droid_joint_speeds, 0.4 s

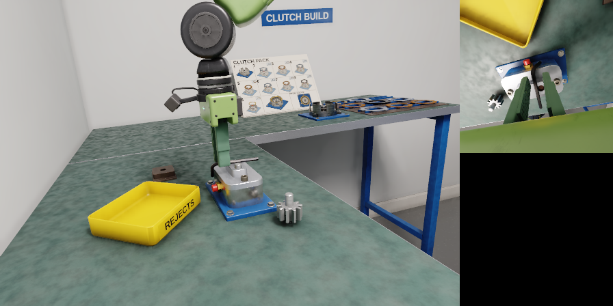R joints -1 45 84 0 51 -20, 966 12 68, 0 0 -100, 35 -94 0, 24. Torso joints 595. Base. Camera 886 571 260, 11 -95 -29, -99 -9 -8

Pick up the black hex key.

[-0.02, 0.08, -0.11, 0.00, 0.02, 0.09, 0.77, 0.000, 0.000, 0.000, 0.000]
